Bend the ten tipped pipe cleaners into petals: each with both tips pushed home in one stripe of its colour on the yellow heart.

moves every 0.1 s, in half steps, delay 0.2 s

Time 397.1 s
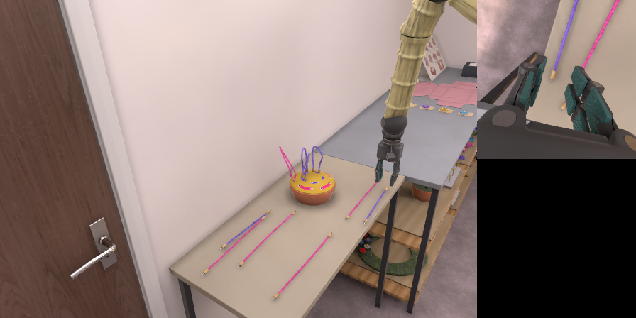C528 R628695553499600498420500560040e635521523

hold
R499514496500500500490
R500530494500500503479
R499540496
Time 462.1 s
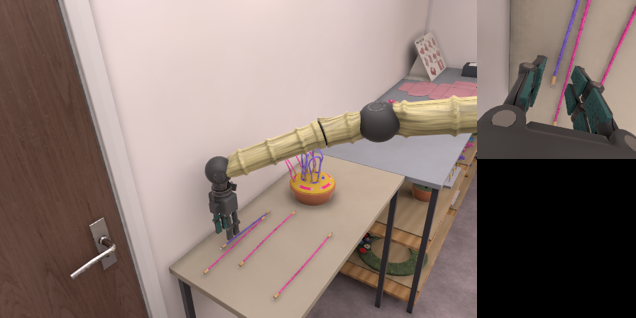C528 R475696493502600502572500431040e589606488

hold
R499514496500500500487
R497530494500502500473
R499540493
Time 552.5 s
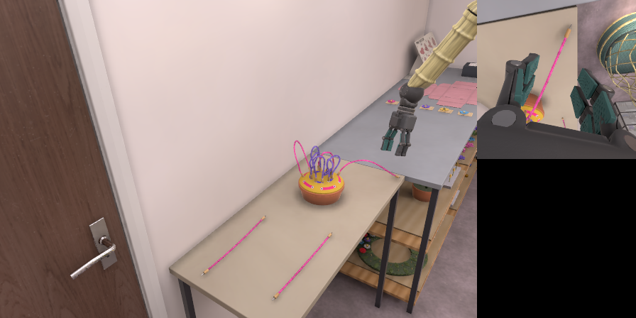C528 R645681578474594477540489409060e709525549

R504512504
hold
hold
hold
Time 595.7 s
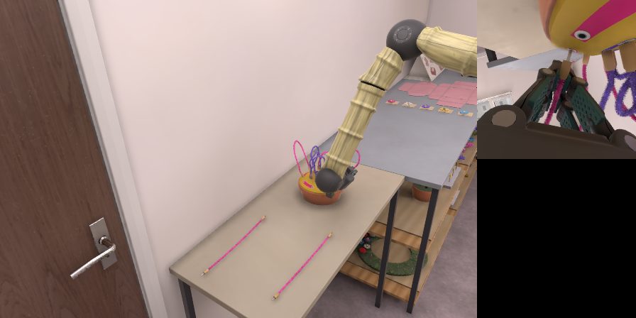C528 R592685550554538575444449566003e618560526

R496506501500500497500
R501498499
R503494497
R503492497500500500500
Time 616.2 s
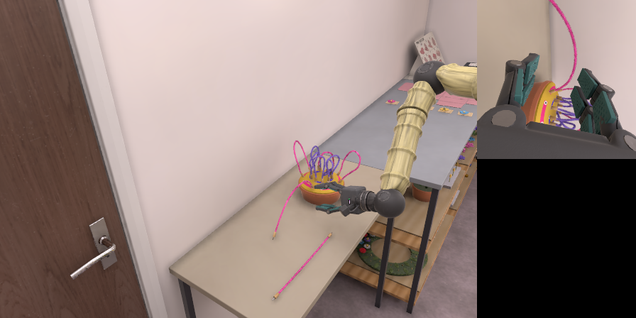C528 R556680506433535566487408537060e651595551

R449504458516476446500
R443512464516472446500e432440458
R439520468514470446500e439446460
R437524470511468449500e439450454
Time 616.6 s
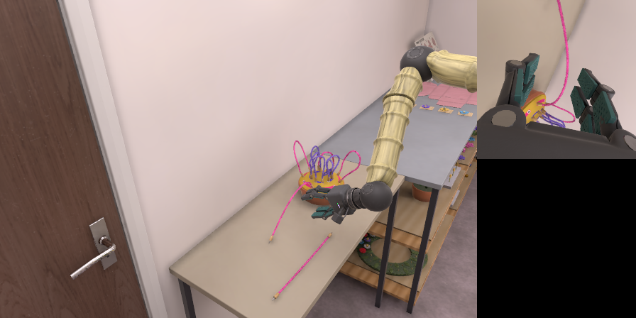C528 R543681496441556558441421517060e635581543

R437524470509468453500e437456447
R445522471508472463500e449470455
R452514475504478473500
R466512483501486482500
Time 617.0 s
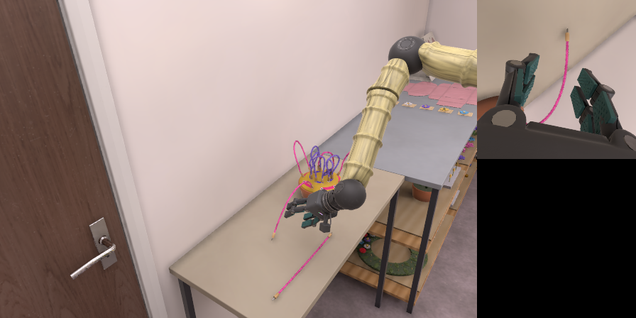C528 R531686490449569551419442498060e622572532

R477510489501492490500
R489504494501496496500
hold
hold
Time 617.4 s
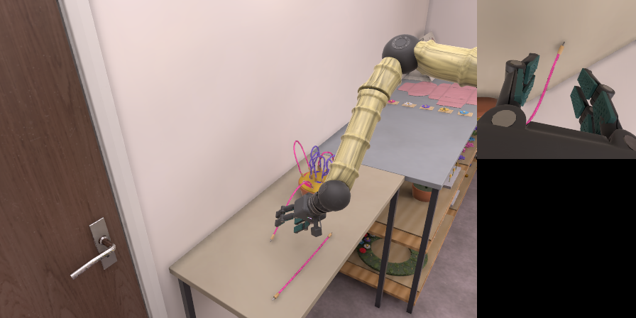C528 R525688488452573548414450491060e617570527

hold
hold
hold
hold
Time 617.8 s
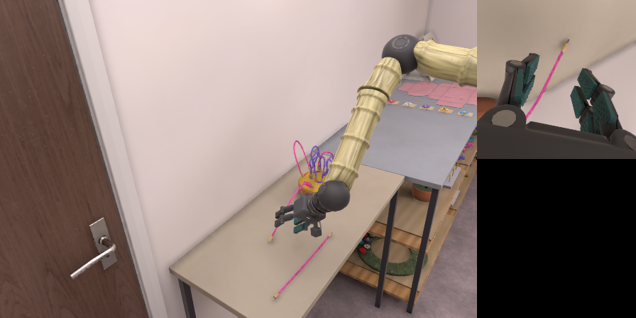C528 R525688488452573548414450491060e617570527

hold
hold
hold
hold
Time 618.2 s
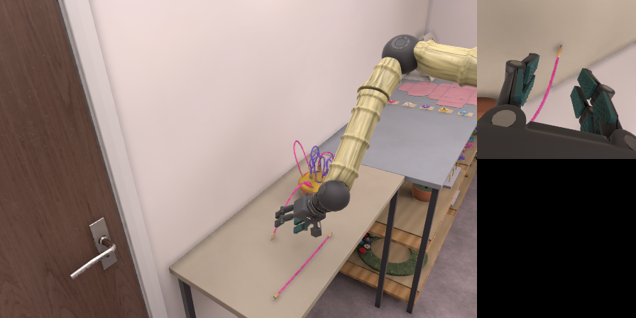C528 R525688488452573548414450491060e617570527

hold
hold
hold
hold
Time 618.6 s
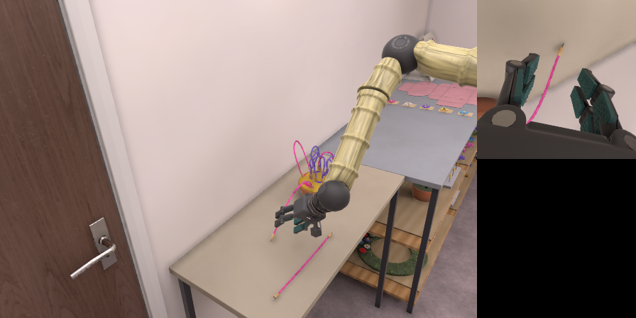C528 R525688488452573548414450491060e617570527

hold
hold
hold
hold
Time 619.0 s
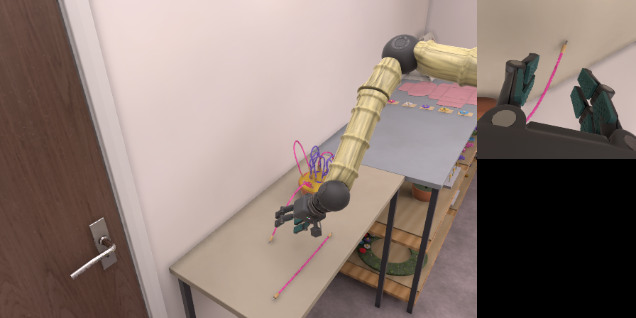C528 R525688488452573548414450491060e617570527

hold
hold
hold
hold
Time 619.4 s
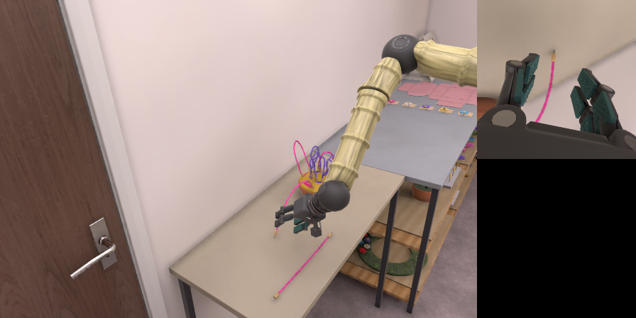C528 R525688488452573548414450491060e617570527

hold
hold
hold
hold
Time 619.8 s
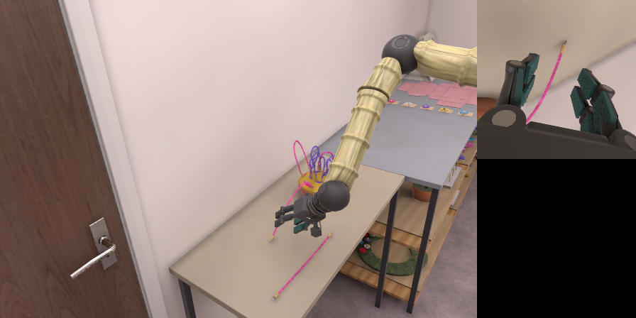C528 R525688488452573548414450491060e617570527

hold
hold
hold
hold
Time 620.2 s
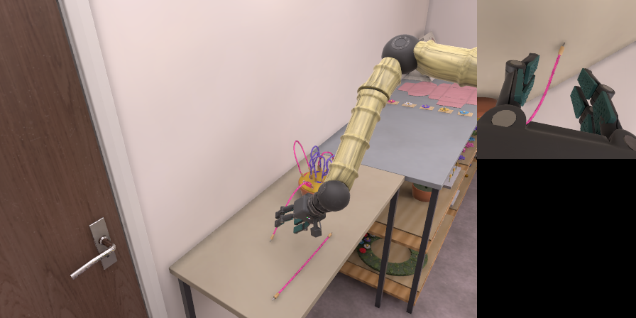C528 R525688488452573548414450491060e617570527

hold
hold
hold
hold
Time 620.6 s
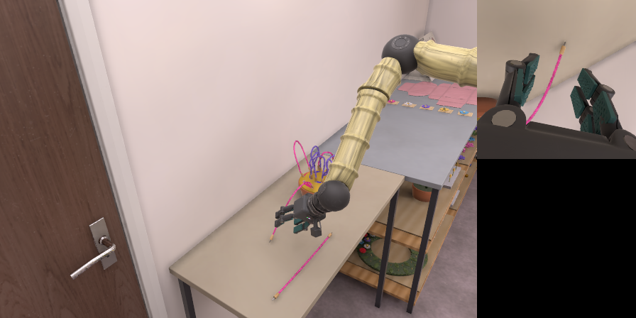C528 R525688488452573548414450491060e617570527

hold
hold
hold
hold
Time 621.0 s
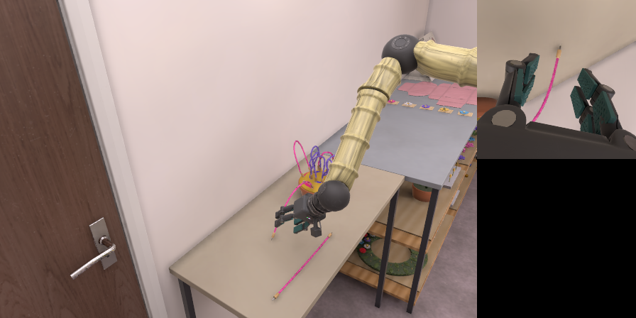C528 R525688488452573548414450491060e617570527

hold
hold
hold
hold
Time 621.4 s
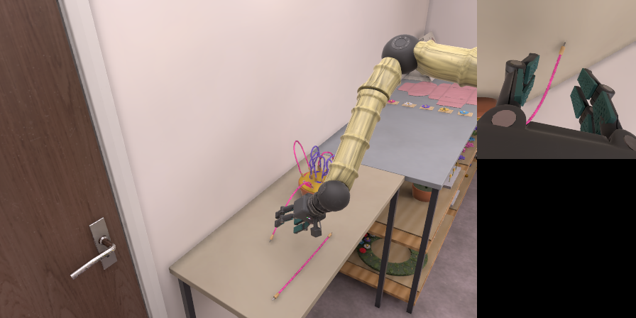C528 R525688488452573548414450491060e617570527

hold
hold
hold
hold
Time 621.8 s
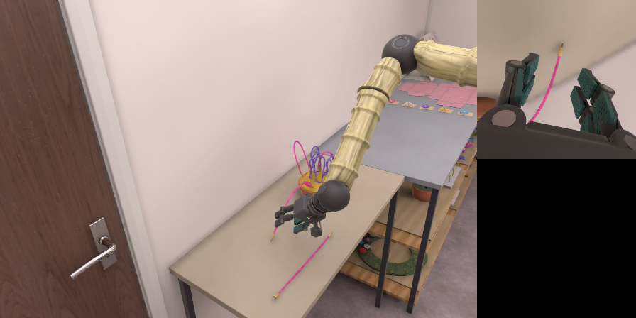C528 R525688488452573548414450491060e617570527

hold
hold
hold
hold
